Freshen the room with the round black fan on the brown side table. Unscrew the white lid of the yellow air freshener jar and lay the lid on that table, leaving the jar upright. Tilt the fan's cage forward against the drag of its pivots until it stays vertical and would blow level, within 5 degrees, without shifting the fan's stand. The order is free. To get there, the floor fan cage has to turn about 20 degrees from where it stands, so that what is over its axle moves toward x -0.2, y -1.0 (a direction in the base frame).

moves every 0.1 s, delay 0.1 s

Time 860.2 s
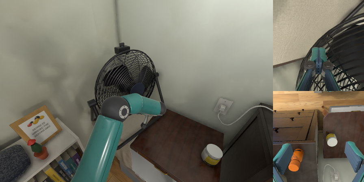C534 R592561272500600500419500559096e569539214 L503641394452566558418443498000e484564321

hold
L497498503
hold
R499500501500501500500 L499497501
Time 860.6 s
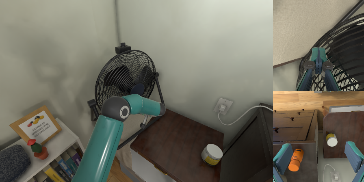C534 R592561272500600500419500559096e569539215 L502641394452566558418442497000e484565321

R499503504500504500500 L507493492
R499507507500508500500 L517488481500499500510
R500511510500512500500 L526488472497497497507
R499514513500515500500 L529491471493494493510
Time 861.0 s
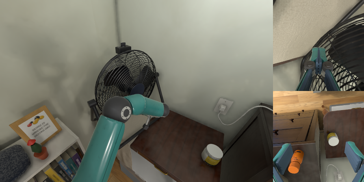C534 R592565275500600500426500568096e570539216 L509638387452567556418444497004e487562318

R498515515500516500500 L526497478489492490500
R498515514500517500500 L521502484488491489505
R499515514501517500500 L519504487488491488500
R499515514501516500500 L518504488487491488505
